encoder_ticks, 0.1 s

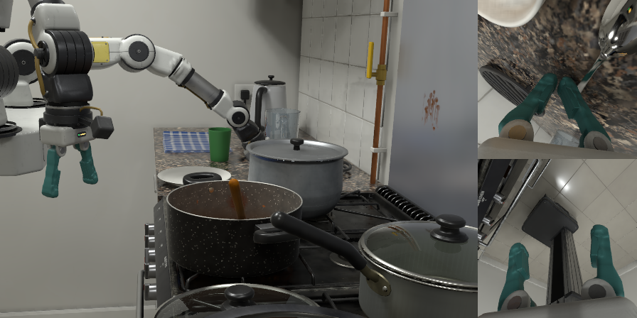R joints 13 6 -39 135 6 40 -22, 241 -401 177, 0 0 -100, -57 -82 0, 72. L joints 14 79 10 49 -24 20 -120, 702 287 22, 54 11 -83, -71 59 -38, 2. Torso joints 784. Camera 357 -1271 411, 16 96 -22, 99 -15 2
2200,2122,1606,3585,2121,2505,1798,72,2208,2943,2167,2602,1778,2279,682,2,784

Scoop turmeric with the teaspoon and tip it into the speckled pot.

2200,2122,1606,3585,2121,2505,1798,72,2216,2933,2160,2628,1787,2264,706,6,784
